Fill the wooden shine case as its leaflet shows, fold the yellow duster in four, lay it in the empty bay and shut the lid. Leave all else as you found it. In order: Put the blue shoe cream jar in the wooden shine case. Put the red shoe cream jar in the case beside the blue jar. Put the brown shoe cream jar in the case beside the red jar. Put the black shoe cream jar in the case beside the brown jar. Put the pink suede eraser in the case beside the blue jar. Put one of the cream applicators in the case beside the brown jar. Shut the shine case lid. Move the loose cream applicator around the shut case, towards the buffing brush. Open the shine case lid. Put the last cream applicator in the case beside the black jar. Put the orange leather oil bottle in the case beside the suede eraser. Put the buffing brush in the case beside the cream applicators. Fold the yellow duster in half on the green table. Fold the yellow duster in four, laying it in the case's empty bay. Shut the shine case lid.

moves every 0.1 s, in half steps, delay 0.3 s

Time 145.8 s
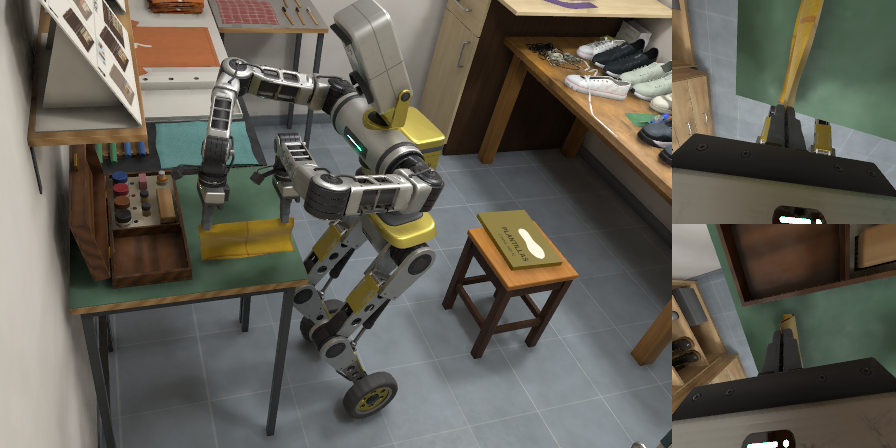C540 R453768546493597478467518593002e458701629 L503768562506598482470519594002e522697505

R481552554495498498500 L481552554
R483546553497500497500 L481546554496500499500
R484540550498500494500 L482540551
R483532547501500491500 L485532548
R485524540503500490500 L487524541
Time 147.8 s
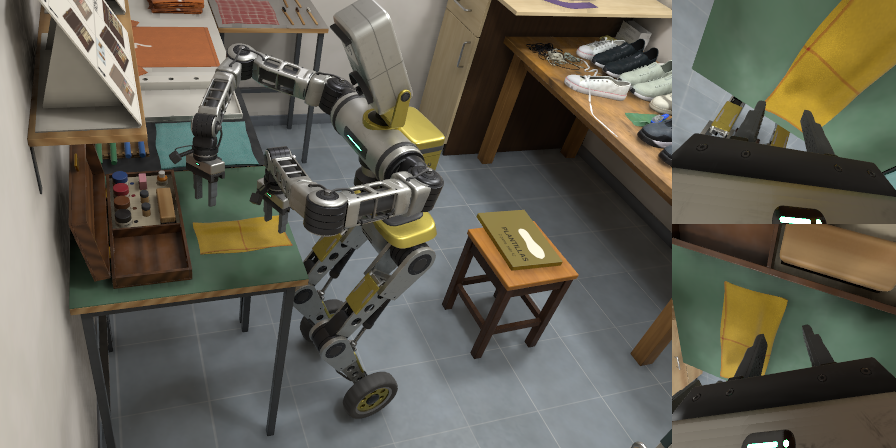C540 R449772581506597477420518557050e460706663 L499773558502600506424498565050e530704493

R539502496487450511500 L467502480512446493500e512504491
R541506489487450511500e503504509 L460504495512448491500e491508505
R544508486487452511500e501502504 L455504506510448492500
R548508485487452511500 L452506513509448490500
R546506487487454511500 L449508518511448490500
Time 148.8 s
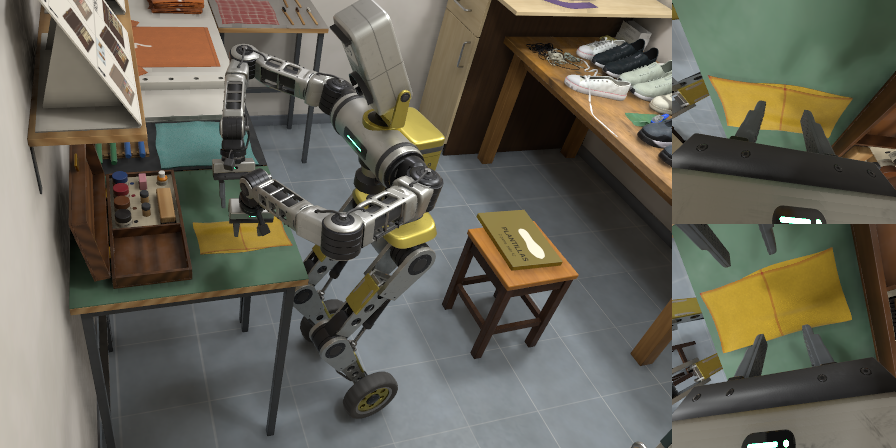C540 R470774578511593465404501472050e461710668 L479774554492596526404500472050e534709489

hold
hold
R504520499e497502492 L500520506
R507540495e495510491 L500540513500502500500
R507550495e493516488 L502550516
R507550495500502500500 L502550516
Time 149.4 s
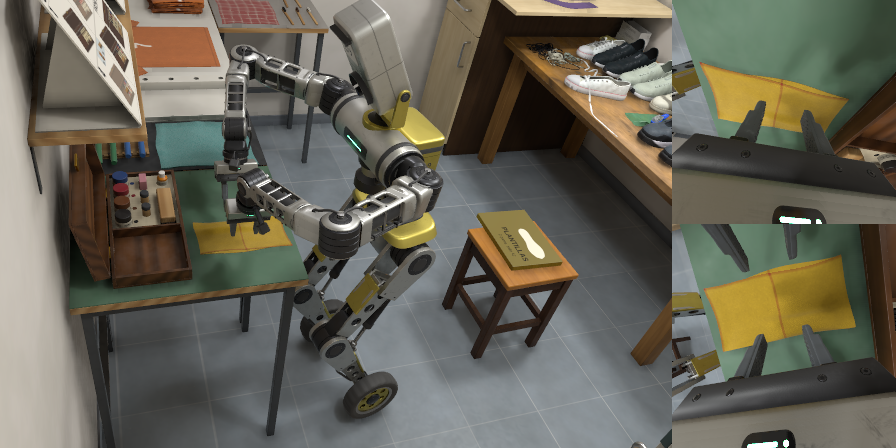C540 R471774578511593464405500469050e461710668 L478774554491596526405500469050e533709490

R507544495 L502544516
R505536496 L501536515500502500500
R504522499 L501522508
R500508500500500500490 L499508503500500500490
R496506499 L497508499
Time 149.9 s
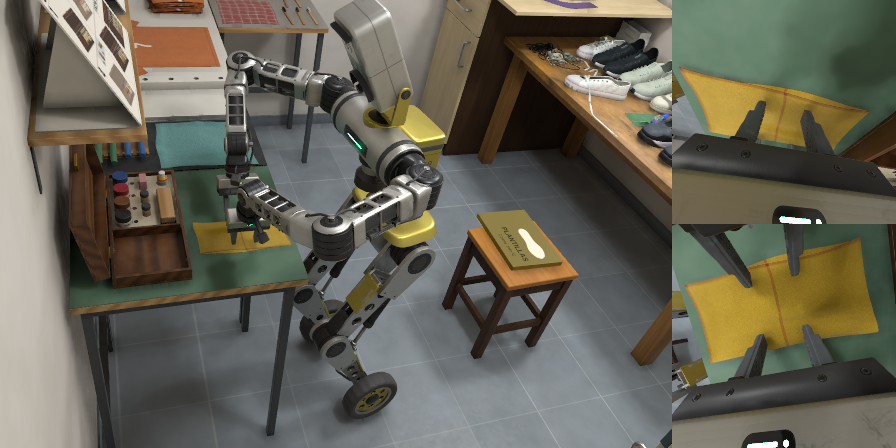C540 R473787576511593464405500470050e460715664 L479787559492596526405500470050e530715493

R491506499500502500490 L492508496500500500490
R487506498 L488508496
R486506497502500499490 L487508494499500498490
R486506497 L487508494
R487506498500500500490 L489508493500500500490
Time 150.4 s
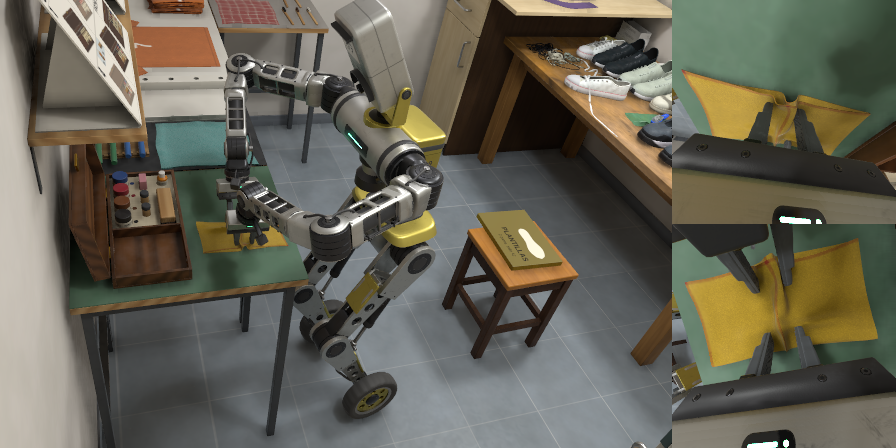C540 R472788576511593464404500471031e460715664 L478788559492596527404500471031e529716493

R487506498 L489508493
R487508498502500499494 L487508494498500501494
R486508497502500499494 L487508494497500499494
R487506498 L489508493
R491502499 L494504494
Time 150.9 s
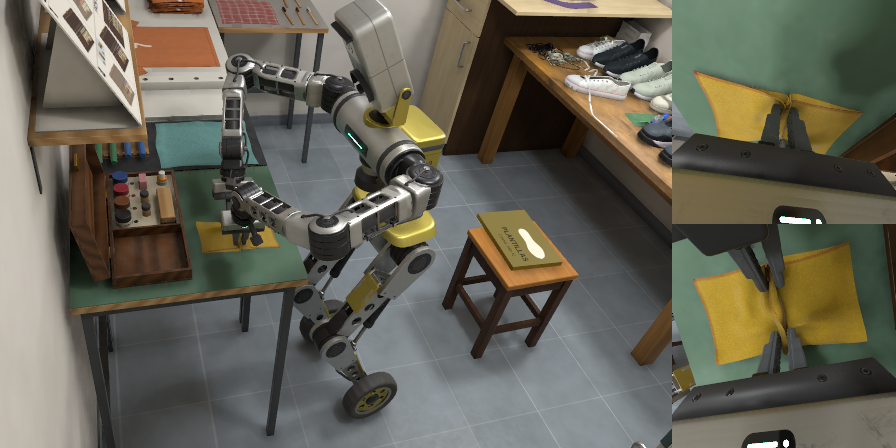C540 R469787575511592463404500470004e460715663 L474788558492596527404500471006e528716494

R496498501 L499500496500500500500
L499498496500500500490
R498498501
L499500498
hold
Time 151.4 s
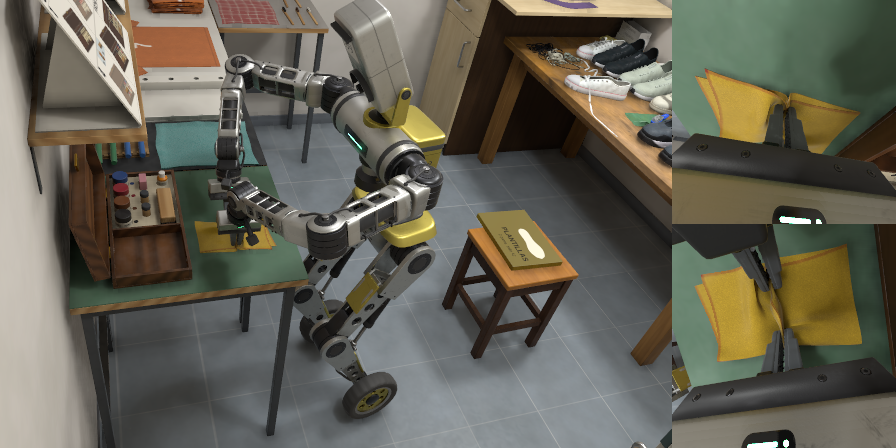C540 R467787574512593464405500470004e459715663 L473788558492596527404500471005e528716495

R498496501 L499496498
R500470500 L501472497
R501440502 L502442499
R501420502e504460511 L500420500e503480497
R498412501e504472505 L499412498e505452496
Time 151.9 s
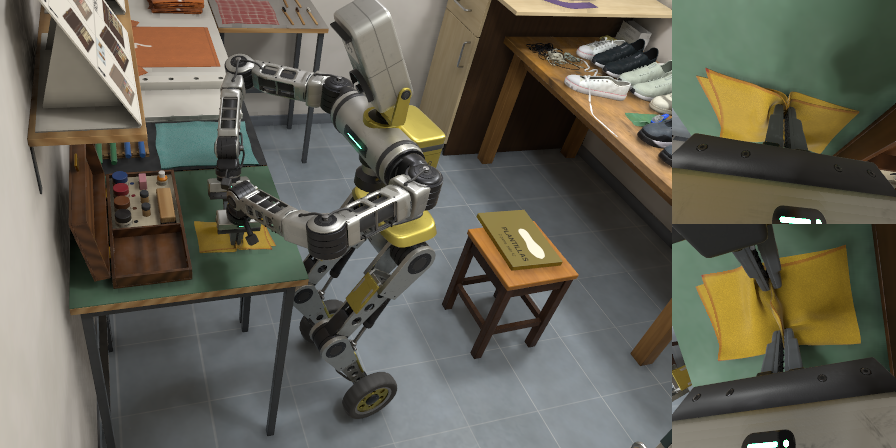C540 R467785574511593464405500470004e460714663 L473785557492596527404500471005e528715495

R500408500e505460509 L501410497
R497408499500500500500e505454502 L499408496
R484412486499500504500 L486414486499498503500
R469422469498500507500 L469422469496498508500
R449444448496498512500 L449444446495500515500
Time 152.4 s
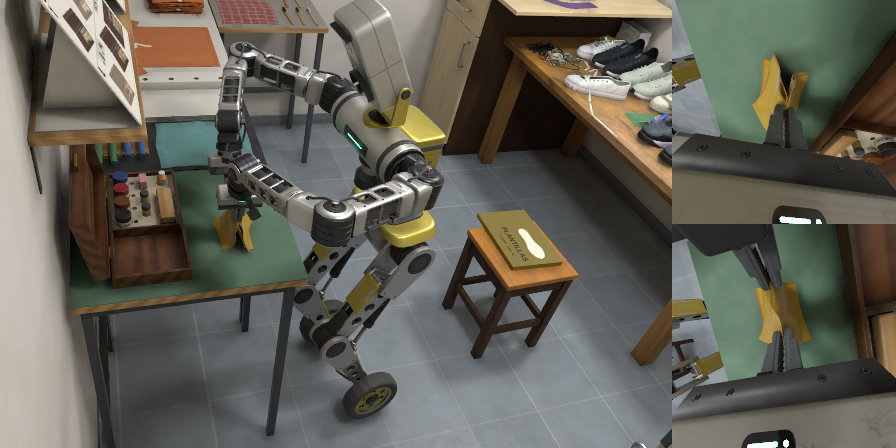C540 R467761574511593464404500470004e461704666 L473761557492596527404500471005e529703494

R430466432495498517500 L430466432493498522500
R420482427494500519500 L420482425492498526500
R415490429492500520500e492492437 L414488427491498527500
R408494440493498522500 L407494438491498527500
R399498450494500524500 L401498449489500529500
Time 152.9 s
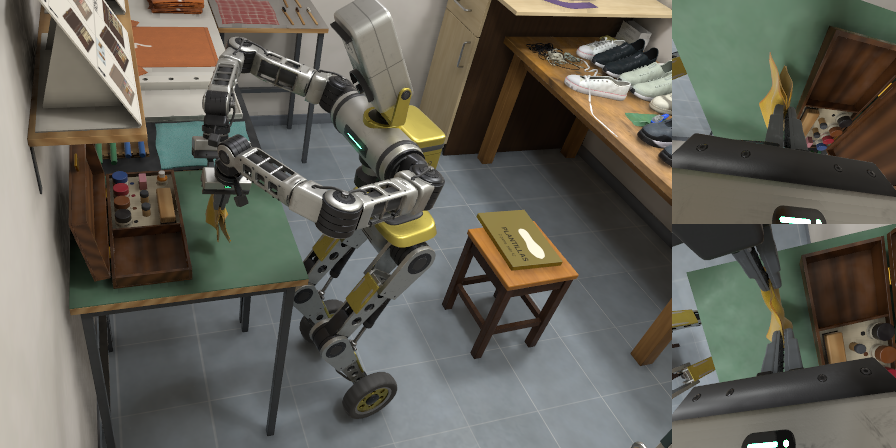C540 R452747560500592461405488470004e458698653 L458748543477595522406484470005e531698493

R393502458492500524500 L395500457488500532500
R392502465492500524500 L393500462488500532500
R392500467492500524500 L392502465489500529500
R392504467492500524500 L392502465489498529500
R402512470493502522500 L404510469491498527500
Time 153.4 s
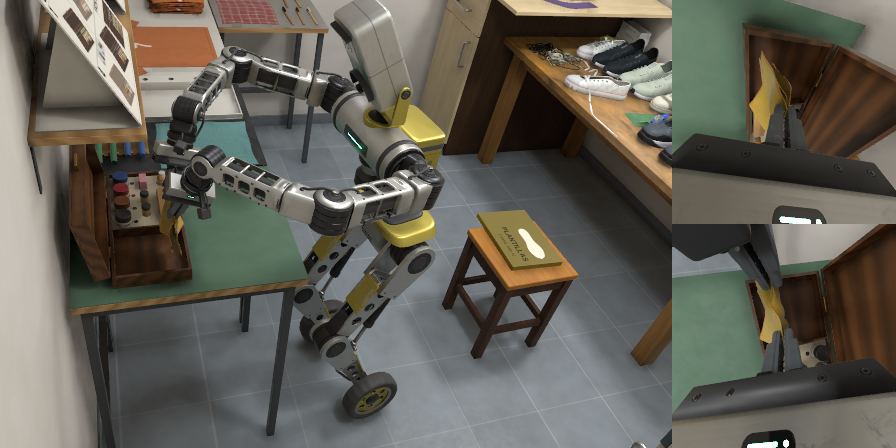C540 R425746546483588455410467471004e457700640 L431746529453587514413458473005e525702499

R417524477493502517500 L421518476494500524500
R438540482497500514500 L440536481494500519500
R460554489497500510500 L457550486494500513500
R482564496 L479560495
R504566505 L503564503500498500500
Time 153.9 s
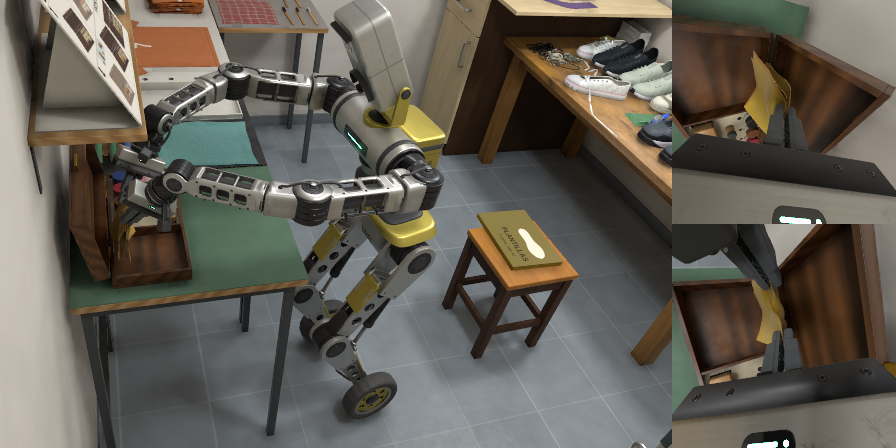C540 R402750539469581450417451473004e458706627 L408751522436576509425439476005e515710514

R529560511503500497500 L527560509504498492500
R547550517504500492500 L546552515505500485500
R559546521504500488500e494500536 L560546519506500481500
R564544524505500485500 L565544521507500478500
R565540521506500481500 L568542522509500471500
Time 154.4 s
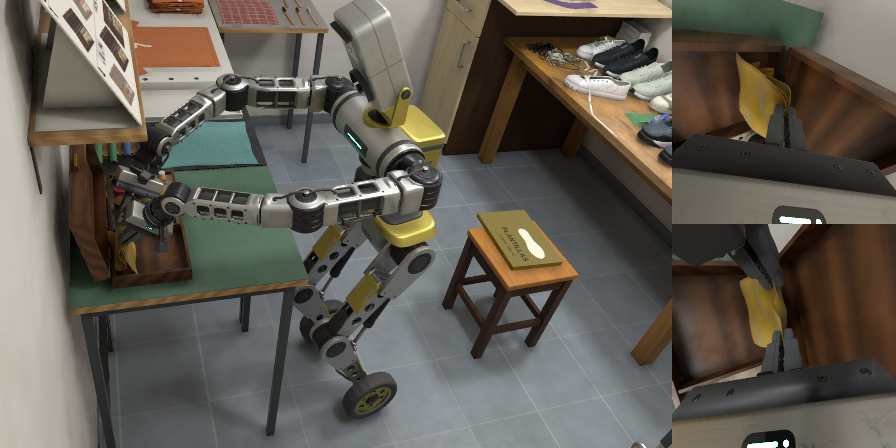C540 R405766540470582451416453473004e457713629 L411766523438578509423442475005e516717512

R566542523508500476500 L568542522511500466500
R561540522510500475500 L563540520511500466500
R556536518508500476500 L559538517510500469500
R551532518507500478500 L553532517510500469500
R544528516506500481500 L546528515509500471500
